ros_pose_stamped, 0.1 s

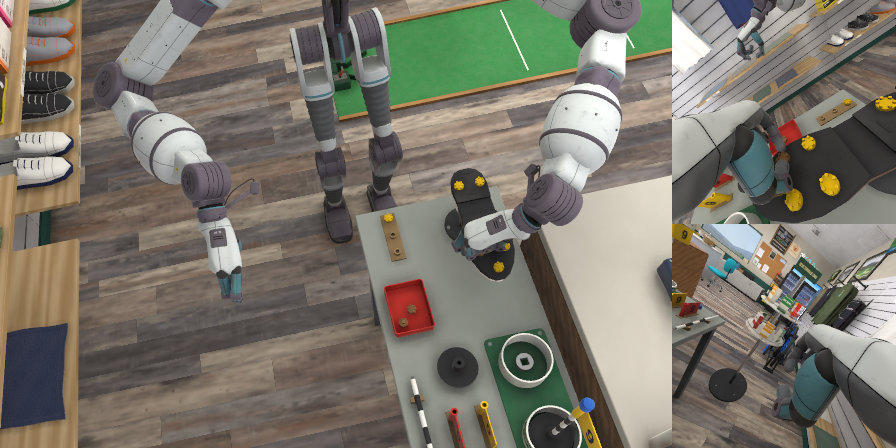R 663 -415 992, 37 -7 -93, 93 -7 37, 13, tips 24 35 134, 26 82 136, 9 54 93. L 701 135 934, 0 -3 -100, 5 100 -3, 7, tips 21 -37 134, 28 -74 136, 9 -55 80. Base. Camera 1260 -233 2255, -48 5 -88, 25 97 -8
right_pose: {position: {x: 0.6633, y: -0.4147, z: 0.9920}, orientation: {x: 0.723, y: 0.665, z: 0.114, w: 0.151}}
right_gripper: {position: 0.0130}
right_thumb: {thumb_x: 0.0245, thumb_y: 0.0345, thumb_z: 0.1336}
right_index: {index_x: 0.0256, index_y: 0.0818, index_z: 0.1357}
right_middle: {middle_x: 0.0087, middle_y: 0.0541, middle_z: 0.0927}
left_pose: {position: {x: 0.7009, y: 0.1355, z: 0.9342}, orientation: {x: -0.023, y: -1.000, z: 0.014, w: 0.001}}
left_gripper: {position: 0.0066}
left_thumb: {thumb_x: 0.0213, thumb_y: -0.0373, thumb_z: 0.1340}
left_index: {index_x: 0.0276, index_y: -0.0740, index_z: 0.1361}
left_middle: {middle_x: 0.0088, middle_y: -0.0546, middle_z: 0.0798}
base: {forward: 0.0000, left: 0.0000, turn_left: 0.000}

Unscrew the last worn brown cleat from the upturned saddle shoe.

right_pose: {position: {x: 0.6639, y: -0.4145, z: 0.9920}, orientation: {x: 0.723, y: 0.665, z: 0.113, w: 0.152}}
right_gripper: {position: 0.0133}
right_thumb: {thumb_x: 0.0244, thumb_y: 0.0346, thumb_z: 0.1337}
right_index: {index_x: 0.0255, index_y: 0.0809, index_z: 0.1356}
right_middle: {middle_x: 0.0087, middle_y: 0.0541, middle_z: 0.0925}
left_pose: {position: {x: 0.7013, y: 0.1352, z: 0.9322}, orientation: {x: 0.134, y: -0.991, z: 0.022, w: -0.006}}
left_gripper: {position: 0.0000}
left_thumb: {thumb_x: 0.0292, thumb_y: -0.0675, thumb_z: 0.1169}
left_index: {index_x: 0.0325, index_y: -0.0465, index_z: 0.1167}
left_middle: {middle_x: 0.0088, middle_y: -0.0553, middle_z: 0.0787}
